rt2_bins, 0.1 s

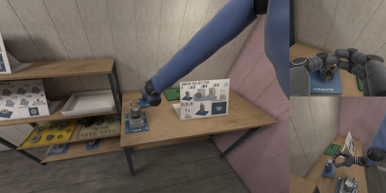R 789 174 1031, 90 35 -28, 43 -84 32, 0, tips 0 -9 157, 15 3 158, -15 8 161. Base. Camera 139 22 1453, 76 21 -62, 27 -96 0

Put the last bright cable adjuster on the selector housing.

0 132 131 124 125 120 129 255 128 128 128 128 128 128 128 128 128 128 128 128
